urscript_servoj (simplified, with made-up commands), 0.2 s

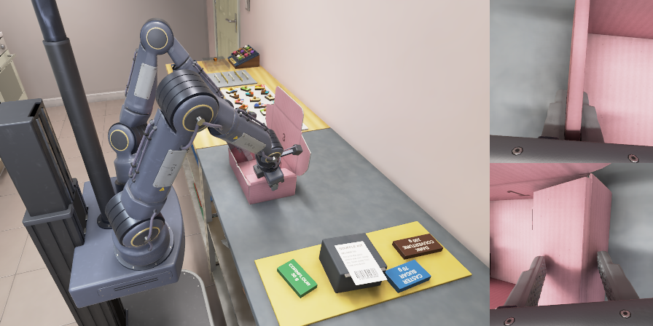R joints -17 26 -4 111 10 28 -1, 468 -49 75, 25 44 -86, 12 -90 -42, 54. L joints -34 29 -32 121 -33 12 35, 470 176 23, 43 0 -90, -1 -100 0, 9. Torso joints 466. Base. Camera 135 -818 708, 25 79 -56, 95 -31 0
right: servoj([-0.3030, 0.4624, -0.0757, 1.9289, 0.1786, 0.4840, -0.0153])
right: rq_move(130)
left: servoj([-0.5904, 0.5046, -0.5560, 2.1119, -0.5830, 0.2118, 0.6089])
left: rq_move(234)
set_torso([0.466])
set_base([0.000, 0.000, 0.0000])

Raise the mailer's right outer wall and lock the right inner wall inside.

right: servoj([-0.5665, 0.4971, -0.2893, 1.9609, 0.0043, 0.3972, 0.2211])
right: rq_move(153)
left: servoj([-0.6113, 0.5475, -0.6046, 2.1354, -0.6037, 0.1239, 0.6349])
left: rq_move(238)
set_torso([0.465])
set_base([0.000, 0.000, 0.0002])
